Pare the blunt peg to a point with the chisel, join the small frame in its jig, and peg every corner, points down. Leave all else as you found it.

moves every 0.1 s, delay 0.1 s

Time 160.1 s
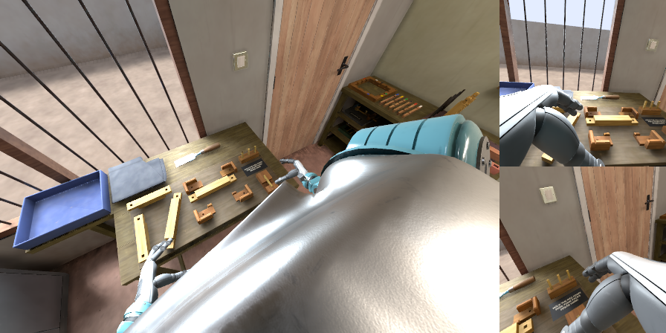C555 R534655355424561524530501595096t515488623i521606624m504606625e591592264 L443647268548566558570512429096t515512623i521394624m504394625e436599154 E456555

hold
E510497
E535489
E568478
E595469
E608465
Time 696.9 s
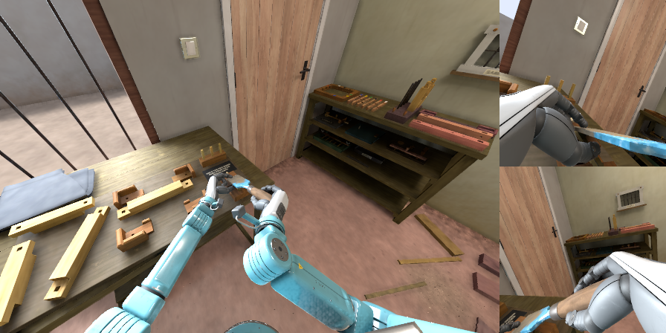C543 R508601329460553574583487554025t513523625i521562625m504564626e564614253 L482626366573535559554525420013t514473624i515433625m506457574e438610250 E491543

R504500495 L502503495t489496498
R504500494 L504504492500500502500t492500499i499502499
R504500494 L505504492t494504500i499500499
R504500494 L505505492500500501500t496507501i499498500
R504500494 L506504491t497511502i499498500
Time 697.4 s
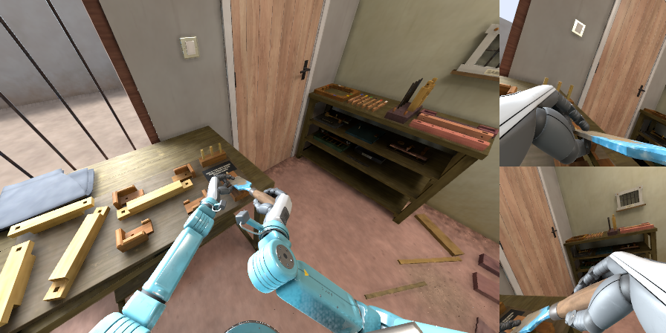C543 R510602326460553575583486554025t513523625i521562625m504564626e567614250 L484625363571536560554527420000t507463621i516439624m506456574e439610247 E491543

R503500496 L504504494500500501500t498513503i498497501
Lt500514503i499497500
Lt501513503i499497501
Lt500512502
Lt499510502i499497501
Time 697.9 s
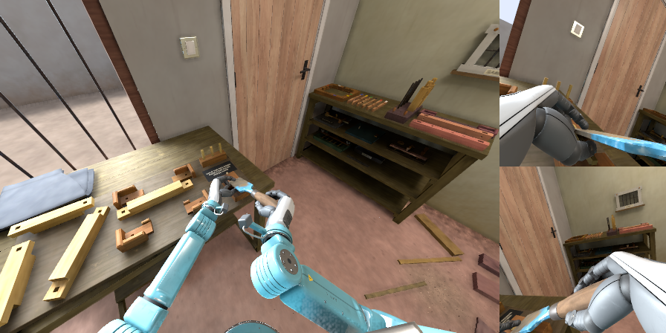C543 R511602325460553575583486554025t513523625i521562625m504564626e568614249 L485625361571536560554527420011t512472624i515435625m506456574e440611245 E491543

R502502501501500501500 L501504499499500500500t499509501i499498500
R506505502 L501506499497500499500
R508507502502500502500t502524493 L501507498496501498500i500499500
R506508500503501502500 L500507498496501497500
R502507500503501501500 L499510498496500498500
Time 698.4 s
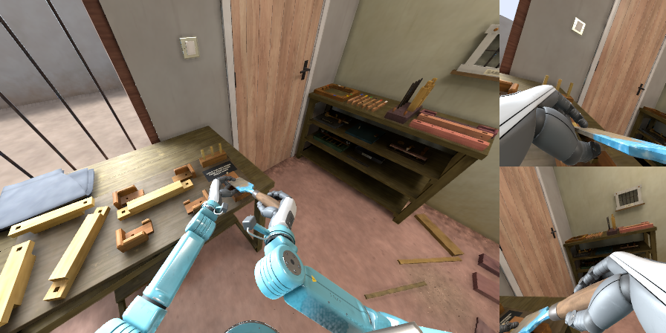C543 R513603325458551575583487555025t513522625i521562625m504564626e572614248 L485626361572536559554524419016t516476625i515432626m506456574e439611246 E491543

R499505503502501501500 L498512499496500499500t496504500
R498503505 L497515499496500499500
R497503507 L497518500496500499500t495503500
R495504508501501500500e497500507 L496519500i498503499
R495505509 L496519502495499501500t494502500i498504499
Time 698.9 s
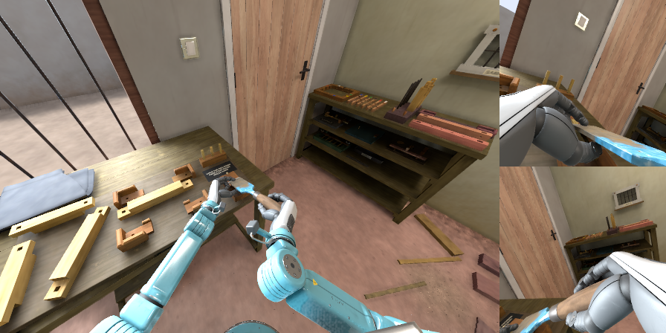C543 R513605326457548577583487554025t511522624i521561625m504564626e573614247 L485627361574534558554520418018t517477625i517430626m506456574e437611247 E491543

R494505510501501500500 L495518503t493502500i498505499
R494505511501501500500t506525493 L495518504t493501500i498506499
R494505510 L494518504t492500499i498508498
R493506512501500500500 L494518504t491498499
R492507513501500501500 L493518505i498508498
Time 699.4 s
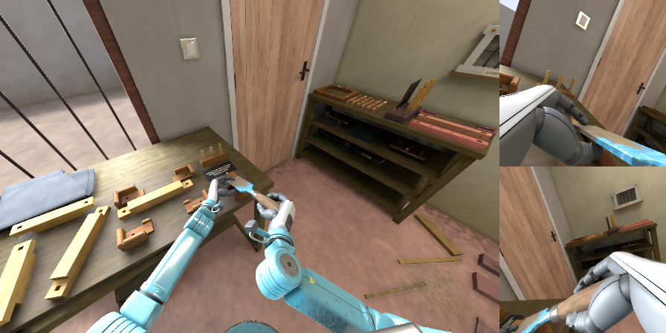C543 R513606327457546578584487553025t512522624i521561624m504563625e573614249 L484627363574534557554519418020t518478625i517430626m506456574e436610249 E491543

R493506512501501501500 L493518504495499501500t490496499i497509498
R493505511 L494518504t490495499i497510498
R493505511501501500500 L494518503t490495499i498511498
R492506512 L493519504t490495498i497511498
R492506513502500501500 L493519504
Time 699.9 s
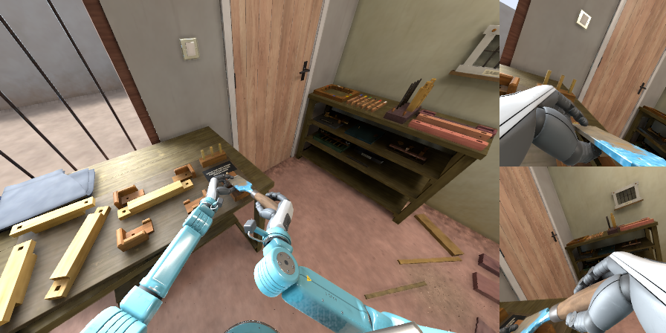C543 R511607329457544579584487553025t512522624i521561625m504563625e572614249 L482627365574534557555518418017t516475625i516429626m506456574e435609251 E491543

Li498512497
R494505510 Li498512497
R494504510500501500500 Li498513497
Lt493501500
Li499513497
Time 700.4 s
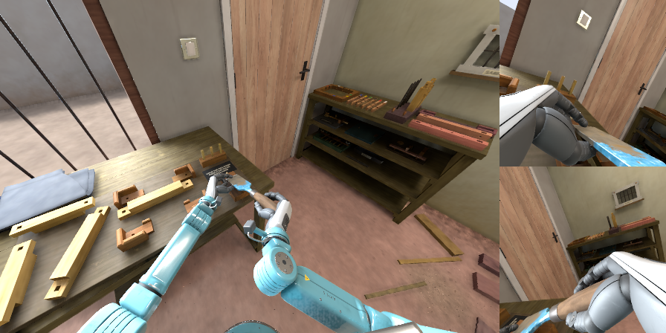C543 R511608330456543579584487553025t512522624i521561624m504563625e573614249 L482627366574534557555519418012t514471623i515431626m506457574e435609252 E491543

Lt494502500
L496520499t494503500i500514496
hold
Lt495504500
Li500514496
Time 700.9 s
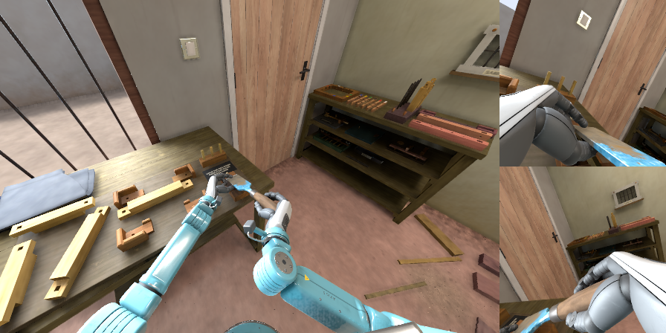C543 R511608330456543579584488553025t512522624i521561624m504563625e573614249 L482627366574534558555519418013t514472624i515431626m506457574e435609252 E491543

hold
Lt495504500i500514496
Lt495504501
Lt496504501
Li500515496
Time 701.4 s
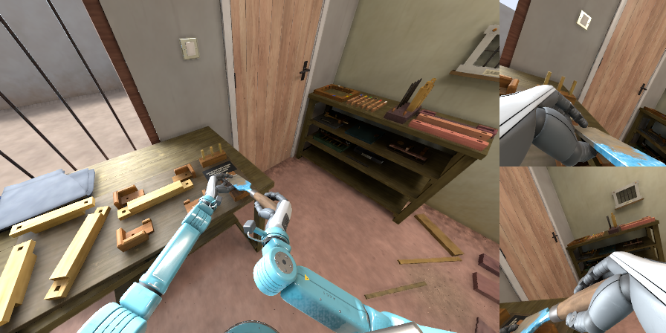C543 R511608330456543579584488553025t512522624i521561624m504563625e573614249 L482627366574534558555519418013t514473624i515432625m506457574e435609252 E491543

Lt496505501
hold
R494503509
Li501515496
Lt497505500
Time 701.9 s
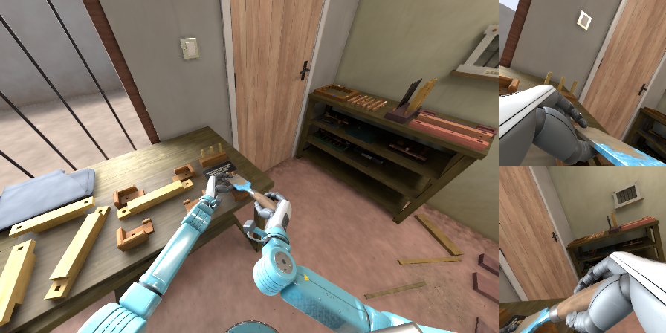C543 R511608330456543579584488553025t512522624i521561624m504563625e573614249 L481626366574534558555519419014t514473625i515432625m506457574e435609252 E491543

R496502507 L499517497495500501500
R498499503499501499500 L500512497497500502500
R500497500498501498500 L501507497499500504500
R501496497498501498500 L501502497500500504500
R503494496498501498500 L502500495500500503500
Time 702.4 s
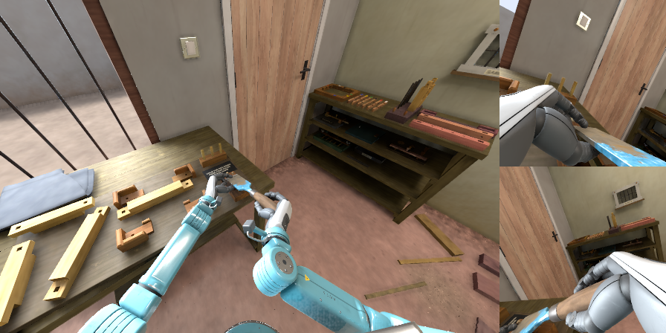C543 R511607329457544578584487553025t512522624i521561625m504563625e572614248 L482626366573535558554521419015t515475624i515433625m506457574e436609251 E491543

R503493495497501498500 L504500493501500502500t497502500
R503491495497501498500 L506501492t498501500i500507498
R503492496497501497500 L506502491500500501500t499500500i499503499
R502492497497501497500 L506502492501500501500t500499500i499501499
R502492498497500498500 L506501492t501498500i498499500
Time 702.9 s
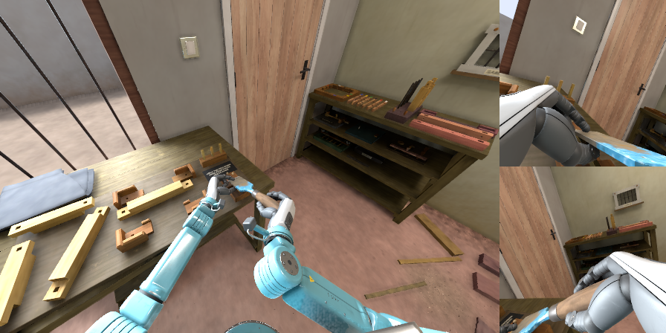C543 R513604326459550577584487553025t513522624i521561625m504563626e571614247 L483625363572536559554524419012t513477625i516442623m506457574e437610247 E491543

R501493499497500498500 L503501491501500501500t502497500i498498500
R500495500e497499506 L497500491501500502500i498498500
R499497501499501499500 L493499492502500502500i498498500
R499498501t503525493 L492498492502501501500i498498500
R500498501 L494498494i498497501
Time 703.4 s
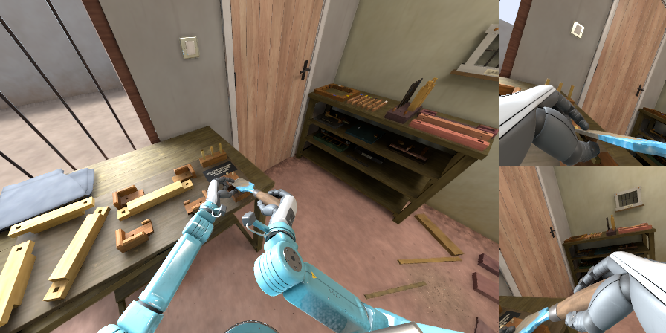C543 R513601325460554574583487554025t513522624i521561625m504563626e569614250 L483625359571537560553528420012t514474625i515437624m506456574e437612243 E491543

L497499498501500500500i498497501
Li499497501
Li500498500
hold
hold
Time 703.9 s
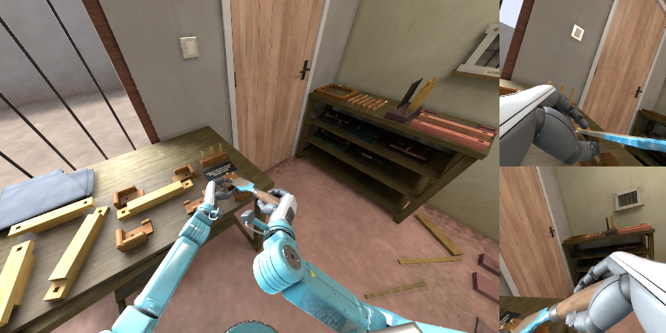C543 R513601326461554574583487554025t512522624i521561625m504563626e569614250 L482624357571536560553529420014t514474625i515434625m506456574e436612241 E491543

L499500499t501499500i500501500
R499500499500501499500 L497499498501500501500t501496499i500502499
L494499496503500502500t501492498i501506498m500500498
R499500499500501500500 L491497493505500504500t500498500i500501500m501500500
R500500500 L489496491506501507500t500495499i500504499m500500499
R497499504 L488494490506501510500t501492498i501508498m500500497
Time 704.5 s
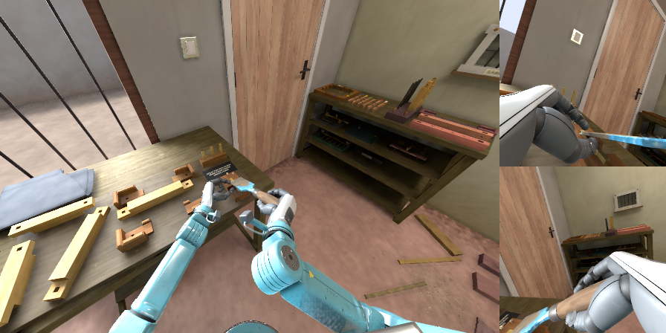C543 R513601325461554574584486553025t512522624i521561625m504563626e568614250 L480624356570536562552534421006t515468623i516437624m506456573e435613239 E491543

R494498508499500499500 L488494490506501513500t500503501i500498501m500500501
R493498510 L491494491505502516500i499495502e477498496
R494498510499501499500 L495495492503502518500m500500502e472495501
R494497510499500499500 L497495493502502519500e470493505
R494496510498499498500 L498495493502502519500e471491507
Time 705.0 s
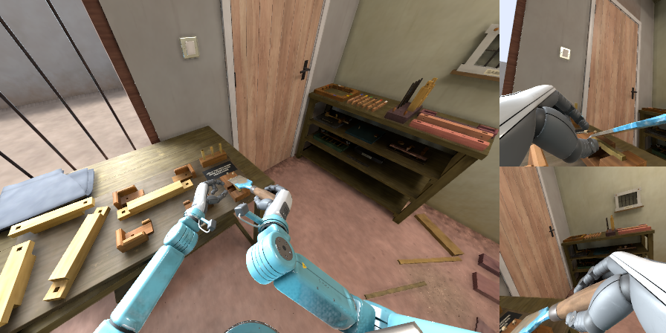C543 R510600329462556574584486553025t512522624i521562625m504564626e564614253 L474621351561547563539552424009t515471624i515435625m506457574e425612236 E491543

R495495510497499498500 L498495493502502519500
R495494510497499498500 L498494493501502520500
R495495510497499498500 L498495493501502520500
R494494510497499498500 L498496493502502520500
R495492510497499498500 L499496493502502519500
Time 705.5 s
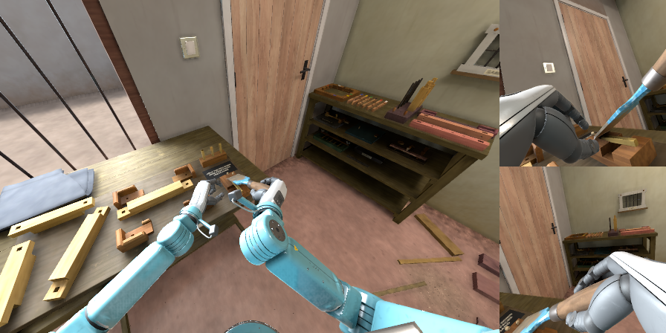C543 R507598334463561571582486555025t512522624i521562625m504564626e559613258 L472619347544564563515564425011t515471625i515435625m506456574e411607240 E491543

R497489509496499497500 L499495493501501520500
R497487509495499496500 L500496495501502520500
R497486509495499496500e488491520 L501498496501502520500
R496487510495498496500 L503499497501503519500
R496487510495498496500 L505500498501503519500
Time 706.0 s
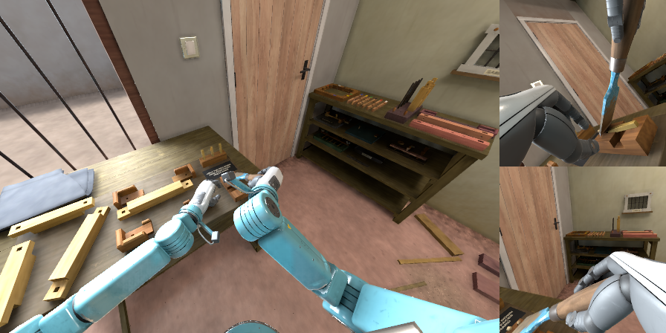C543 R506593339466568565581486558025t512522624i521562625m504564626e552610266 L471618344520574565489567427011t515471625i515435625m506456574e405602246 E491543

R495487510495498496500 L505501499501503520500
R495488510495499496500 L505501500501503520500e500491518
R495488510495499496500e492486522 L506501500501503519500e501491518
R495488510495498496500e497483527 L506501500501503519500
R495488510496498496500e499481527 L506502500501503520500
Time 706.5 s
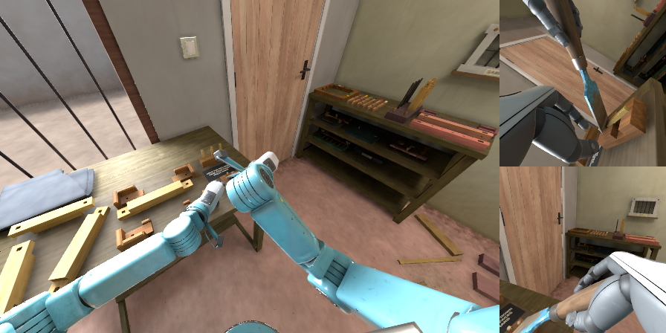C543 R503587344470577556578486561025t512522624i521562625m504564626e546604277 L473618344497575566462560430011t515471625i515435625m506456574e404597254 E491543

R494489511496499496500e495482522 L505502500500503520500
R494489511495499496500 L505502500500502519500
R494490510495498496500t502524493m501491496 L506503500501502519500
R496493506e490493504 L507504501501503520500
L508504503501503520500
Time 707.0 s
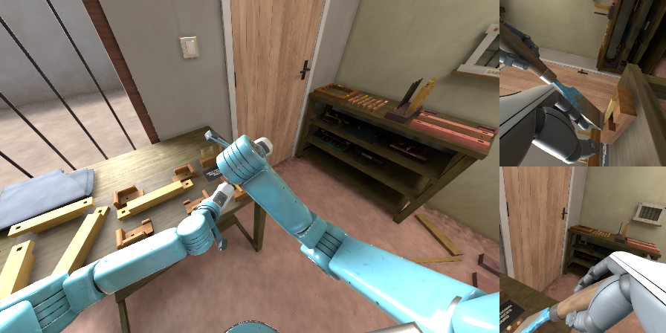C543 R500582349475584548575486565025t512522624i521562625m504564626e543595287 L475619344474569567440543433011t515471625i515435625m506456574e408595261 E491543

L509505506501503519500
L511507509501503519500
L513508512501503520500
L513509514500503519500
L513509515500503517500
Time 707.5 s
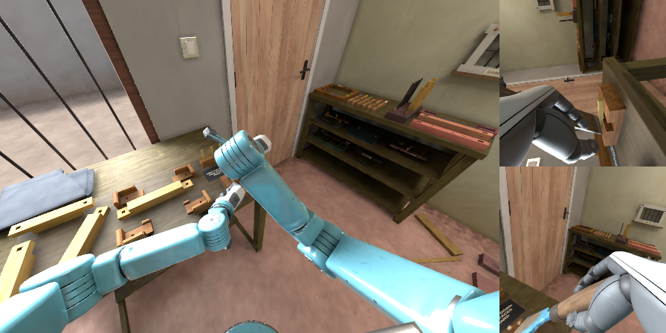C543 R500582350475585547574486565025t511522624i521562625m504564626e541595287 L479622348455555571425520437011t515471625i515435625m506456574e416593269 E491543

L512509516499503514500e520492516
L510507518497504509500
L507505519496504505500
L504504518495504500500
L502503516494504497500
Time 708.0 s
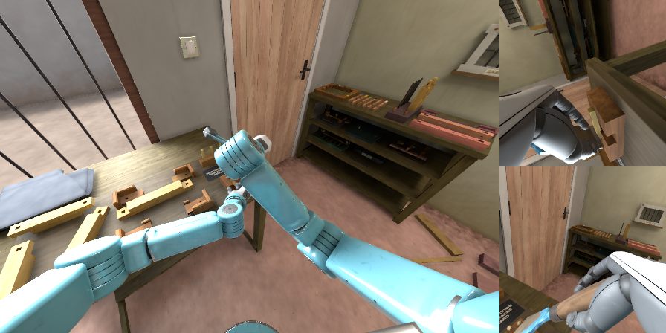C543 R500582350475585547574486565025t511522624i521562625m504564626e541594287 L485625357448546572419501442011t515471625i515435625m506456574e426589276 E491543

L501501512495503497500
Rt504524494 L501501508497501498500
L501501504
L500500502499501499500
hold
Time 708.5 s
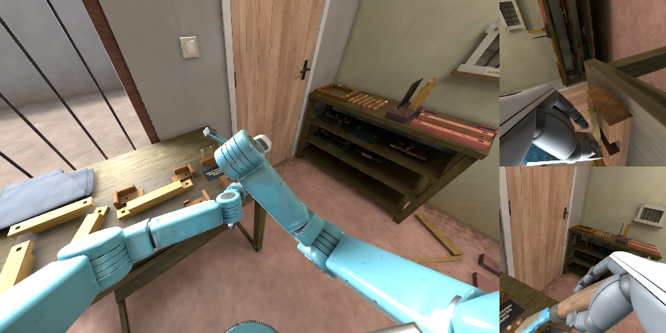C543 R500582350475585547574486565025t511522624i521562625m504564626e541594287 L486626362453553571417499445011t515471625i515435625m506456574e427586278 E491543

L499500500500500500500
L500500499
hold
hold
hold
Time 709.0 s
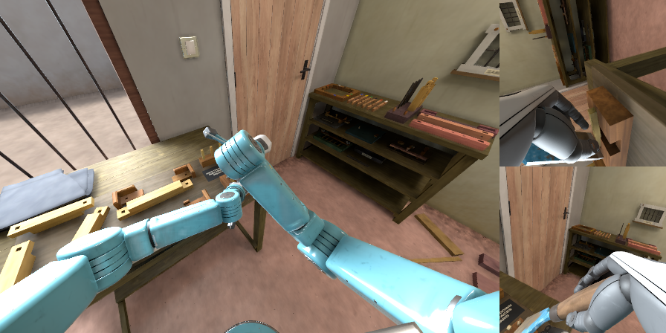C543 R500582350475585547574486565025t511522624i521562625m504564626e541594287 L486626362453553571416499445011t515471625i515435625m506456574e427586279 E491543

hold
R501498500
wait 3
L502503498t500497499i500502499
L503506497500499499500t500492498i501507498m500500499
L503508497t500497500i500502500m499500500
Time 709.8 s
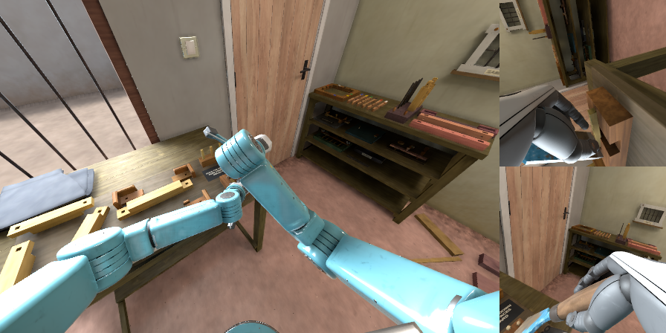C543 R500581350475585547574486565025t511522624i521562625m504564626e541594287 L486627362453553571416500445010t515471624i515436625m506456574e427586278 E491543

L501508499t501492498i501507498m500500499
Lt501487496i502512496m500500497
L500502500t500503501i500498501m500500501
Lt500501501i500499501m500500501
Lt500496499i500503499m500500498
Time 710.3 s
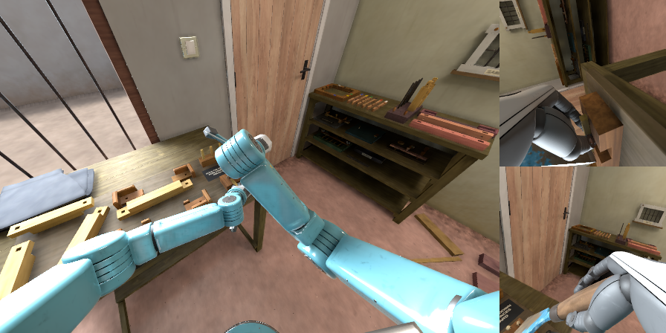C543 R500581350475585547574486565025t511522624i521562625m504564626e541594287 L486630362453553570417500444000t515464623i516442624m506456572e429588277 E491543

Lt500503501i499498501m500500501
Lt500502501
Lt500496499i500502499m500500501
Lt501487496i502512496m500500497
Lt502483494i503516494
